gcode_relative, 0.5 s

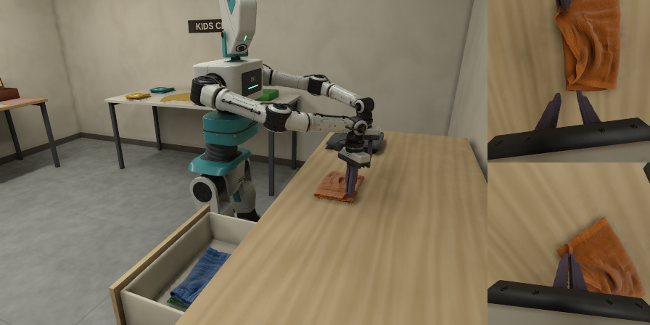R 590 -88 841, -1 0 -100, -72 69 1, 5. L 607 130 872, 6 0 -100, -100 -1 -6, 40. Base. Camera 740 -1341 1436, -41 84 -36, 91 42 -3

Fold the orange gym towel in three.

T1 G91 G1 X0.0 Y0.0 Z0.0 A0.0 B0.0 C0.0 S5.5
T2 G91 G1 X-10.7 Y-4.3 Z6.9 A-0.1 B1.3 C0.0 S39.6
